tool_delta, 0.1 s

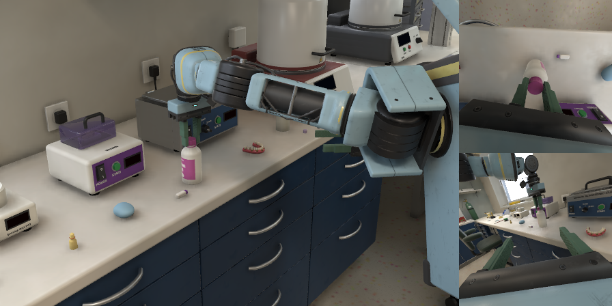R 252 590 1406, -100 -1 -6, -6 0 100, 95. L -114 583 1407, -1 100 0, -77 0 -64, 28. Camera 1561, -1 41 91, 100 1 0

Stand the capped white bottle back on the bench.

L500499503500500499512
